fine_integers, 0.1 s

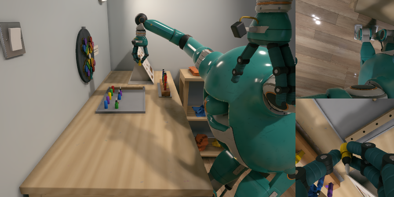R 305 -611 208, 3 -3 -100, 73 -68 4, 6, tips 0 -13 145, 12 11 146, -12 11 147. L 242 285 309, 0 0 -100, 0 -100 0, 126, tips 0 75 145, 12 -74 147, -12 -74 147. Base. Camera 580 646 441, -23 -91 -35, -97 25 0
30545,-61131,20835,28404,12403,193,649,0,-1280,14503,1152,1071,14624,-1152,1087,14705,24246,28487,30912,31413,-12,5,12610,0,7514,14545,1152,-7404,14655,-1152,-7405,14655,0,0,0

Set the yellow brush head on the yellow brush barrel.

26303,-60762,23635,27481,14514,169,0,0,-103,14005,1151,224,14310,-1151,17,14298,24222,28475,30940,31414,-14,14,12610,0,7515,14544,1152,-7404,14655,-1151,-7405,14655,-17,-4,-1
